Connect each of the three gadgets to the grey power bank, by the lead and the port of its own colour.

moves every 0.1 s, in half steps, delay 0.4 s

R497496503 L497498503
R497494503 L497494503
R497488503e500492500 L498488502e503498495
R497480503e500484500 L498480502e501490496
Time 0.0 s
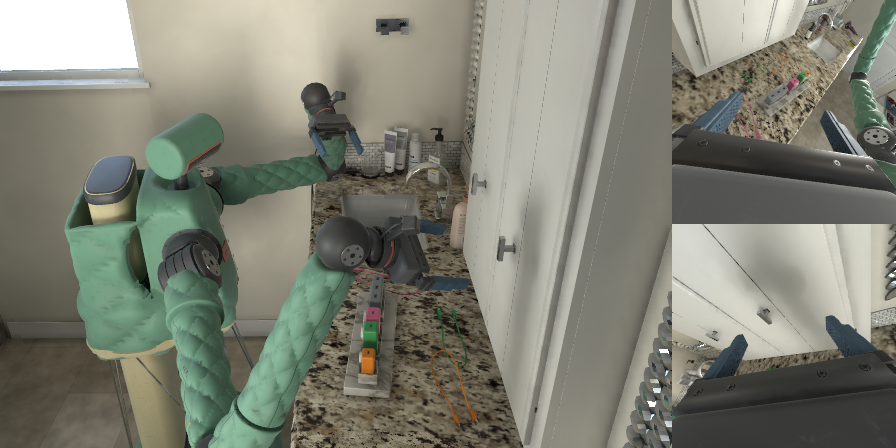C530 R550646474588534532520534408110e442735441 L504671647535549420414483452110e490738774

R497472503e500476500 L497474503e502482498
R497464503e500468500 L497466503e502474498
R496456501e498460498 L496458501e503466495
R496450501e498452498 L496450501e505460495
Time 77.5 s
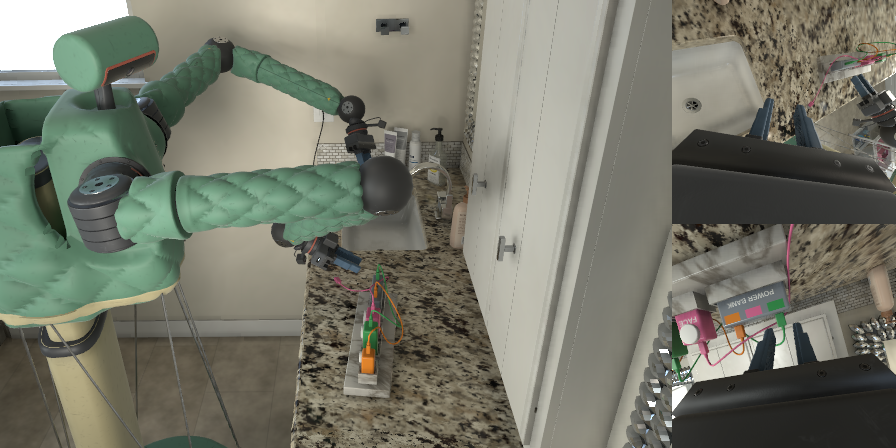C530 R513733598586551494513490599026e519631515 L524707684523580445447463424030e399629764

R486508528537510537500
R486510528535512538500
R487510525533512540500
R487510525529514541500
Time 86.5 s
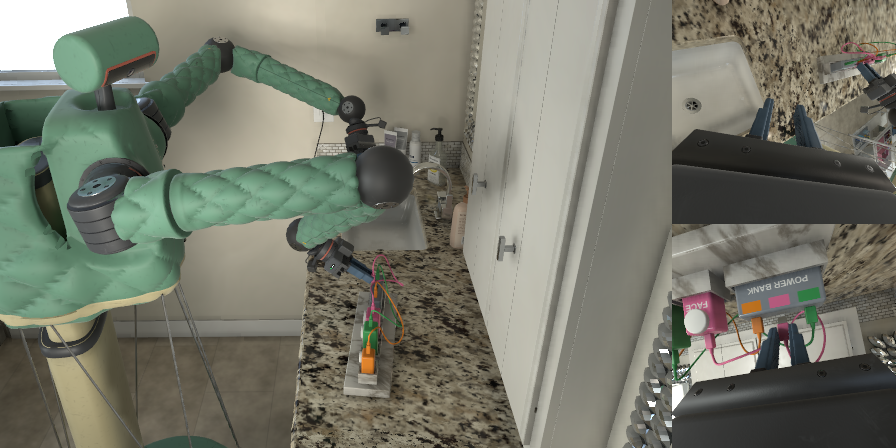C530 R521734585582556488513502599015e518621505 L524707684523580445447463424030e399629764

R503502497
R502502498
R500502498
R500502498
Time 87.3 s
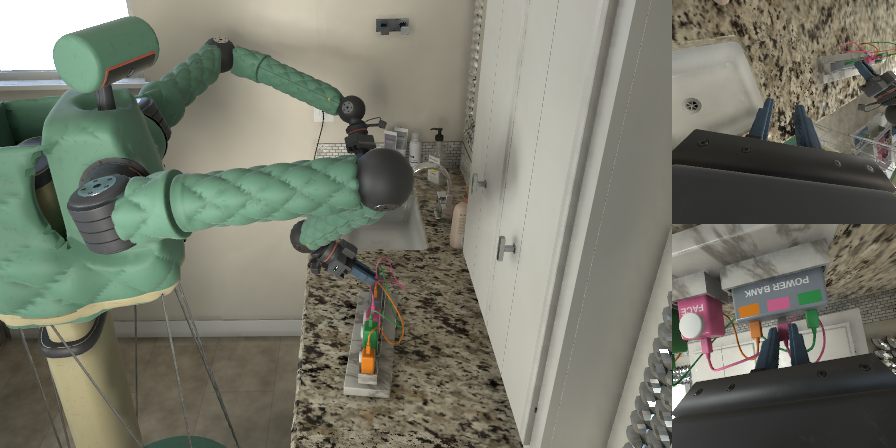C530 R524736584582556487515502599015e518622505 L524707684523580445447463424030e399629764

R498508498
R500512498
R499514496
R499516496
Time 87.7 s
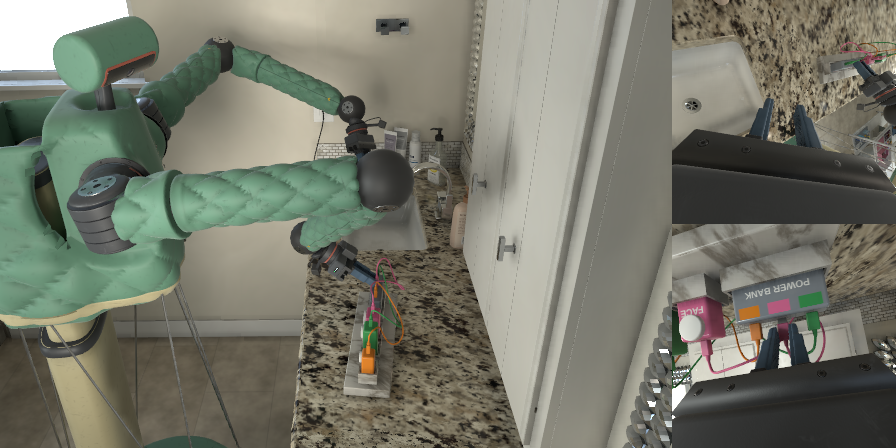C530 R524737584582556487515502599015e518623505 L524707684523580445447463424030e399629764

R499518496
R499514496
hold
hold
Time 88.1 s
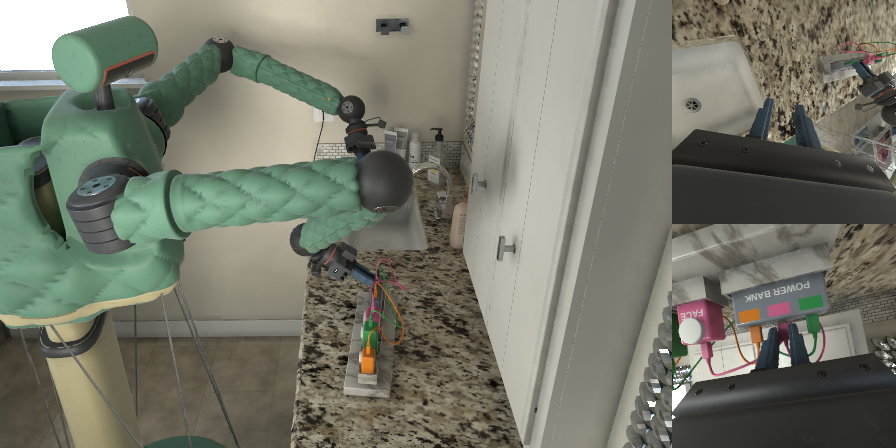C530 R524738584583555487515502599015e518624506 L524707684523580445447463424030e399629764

R499514496
R499516496
hold
R499518496
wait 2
R499508496499500506511
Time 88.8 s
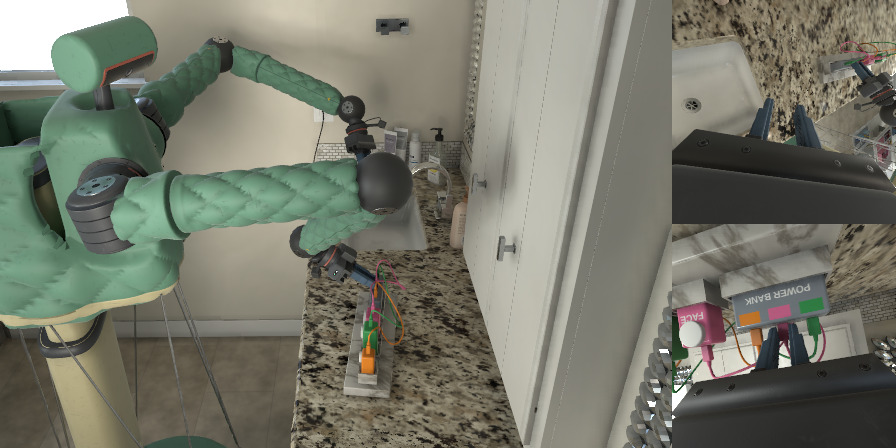C530 R524739584583554487515501599015e519625506 L524707684523580445447463424030e400629764

R499500496
hold
R498496498
R485486499
R472478502
R462470504
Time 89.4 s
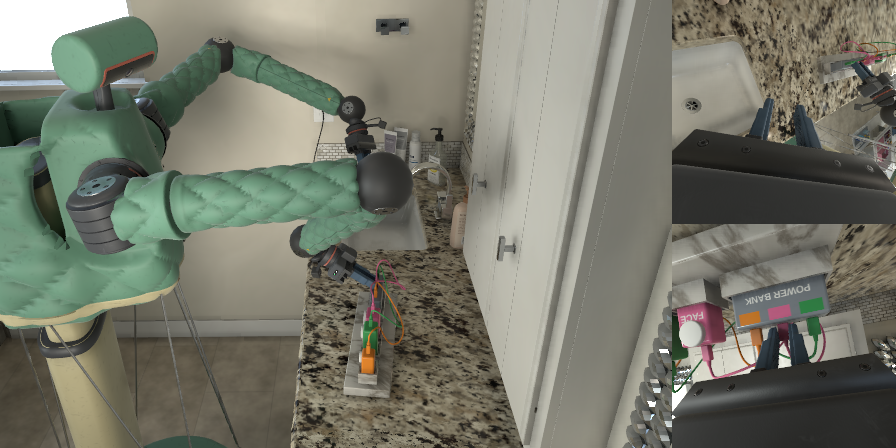C530 R524739584582555486515502599026e518625506 L524707684523580445447463424030e400630764

R458458505
R458440505
R460426505500500500540
R464416504500500500540
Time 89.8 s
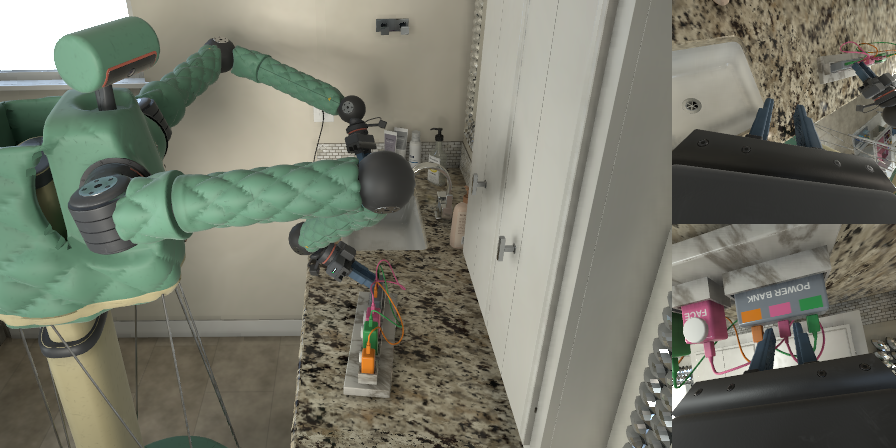C530 R521736585582556487515502599026e518623507 L524707684523580445447463424030e399629764

R472414502502500500540
R480424500
R485444499
R491468498
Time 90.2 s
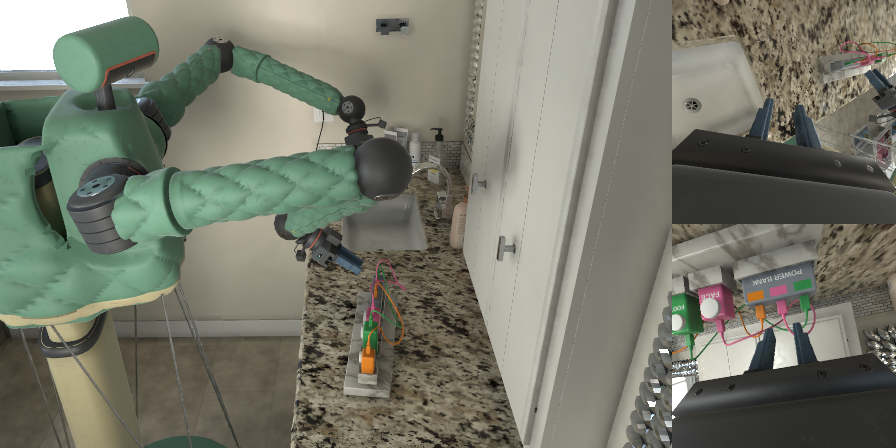C530 R512723586582556487515502599040e516614507 L524707684523580445447463424030e399629764

hold
hold
hold
hold
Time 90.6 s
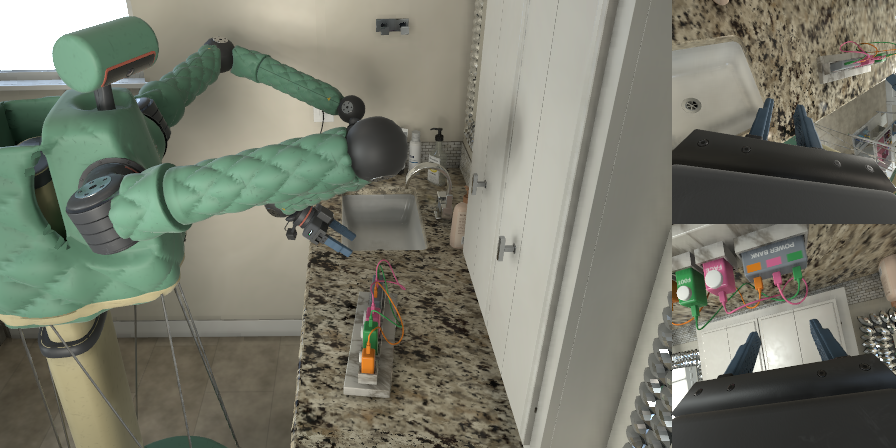C530 R508708587582556487515501599069e514605504 L524707684523580445447463424030e399629764

hold
hold
hold
hold
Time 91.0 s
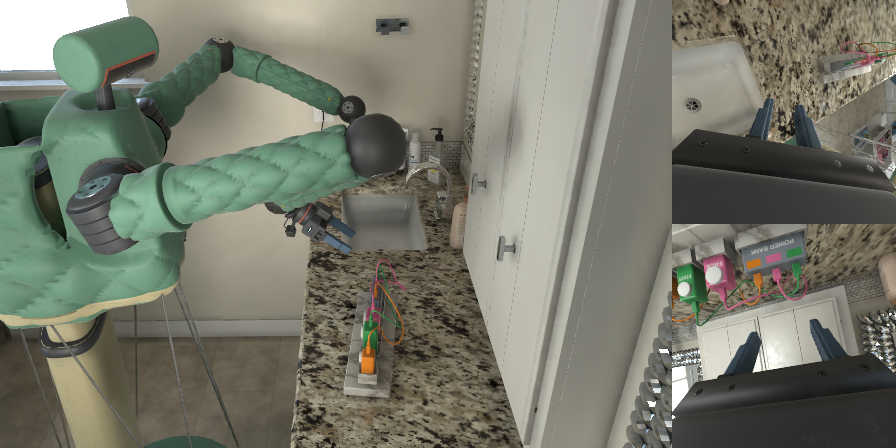C530 R508708587582556487515501599069e514605504 L524707684523580445447463424030e399629764

hold
hold
hold
hold
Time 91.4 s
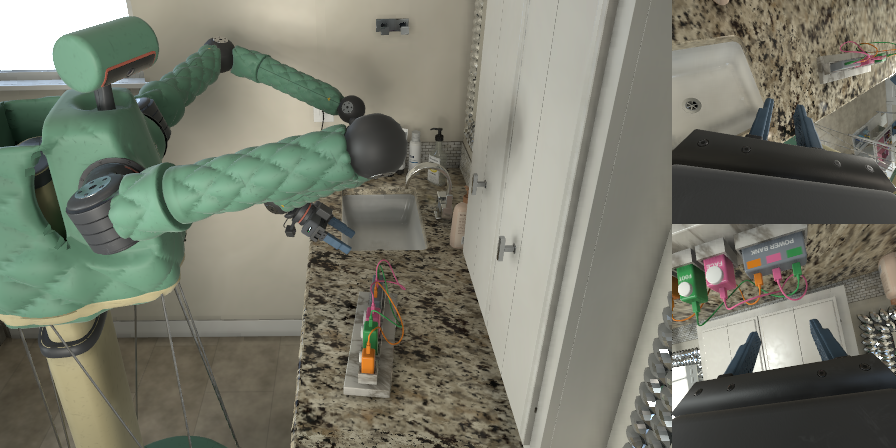C530 R508708587582556487515501599069e514605504 L524707684523580445447463424030e399629764

hold
hold
hold
hold
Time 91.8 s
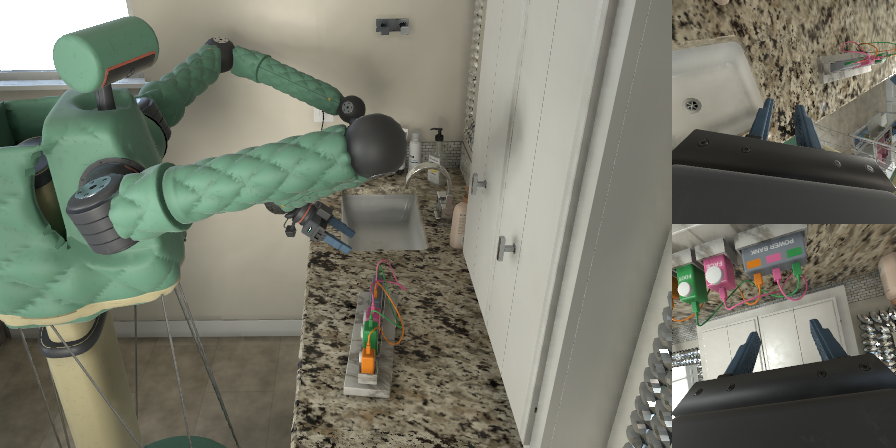C530 R508708587582556487515501599069e514605504 L524707684523580445447463424030e399629764

hold
hold
hold
hold
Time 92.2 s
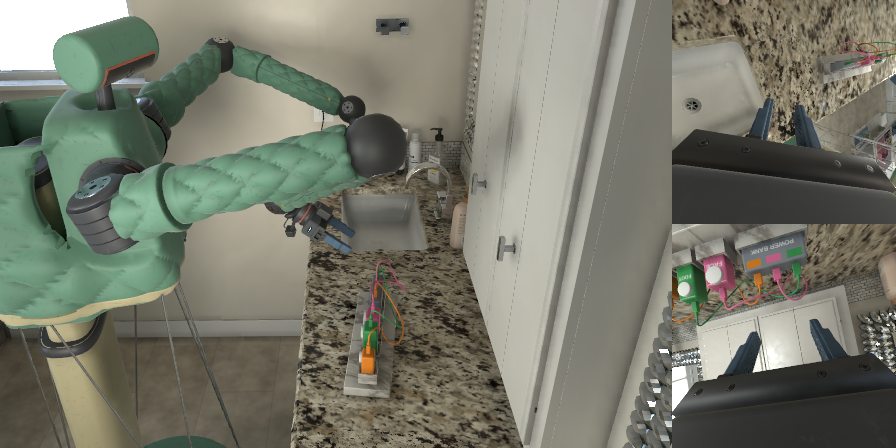C530 R508708587582556487515501599069e514605504 L524707684523580445447463424030e399629764

done
